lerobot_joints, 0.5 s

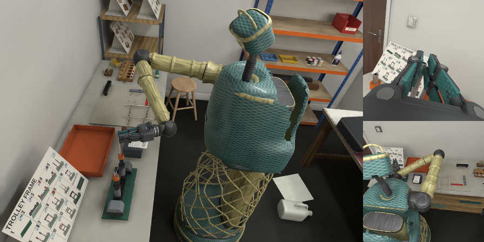R joints 93 14 69 131 -10 96 107, 611 194 358, 92 38 1, 38 -92 0, 13. Torso joints 718. Base. Camera 399 1040 1223, -5 -75 -65, -99 -2 10
{"j1.pos": 93.4, "j2.pos": 14.0, "j3.pos": 69.5, "j4.pos": 131.3, "j5.pos": -9.7, "j6.pos": 95.8, "j7.pos": 106.9, "grip.pos": 11, "t1.pos": 718.0, "forward.pos": 0.0, "left.pos": 0.0, "turn_left.pos": 0.0}

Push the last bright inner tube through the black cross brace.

{"j1.pos": 88.4, "j2.pos": 12.9, "j3.pos": 64.2, "j4.pos": 128.3, "j5.pos": -16.5, "j6.pos": 96.2, "j7.pos": 109.2, "grip.pos": 6, "t1.pos": 718.2, "forward.pos": 0.0, "left.pos": 0.0, "turn_left.pos": 0.0}
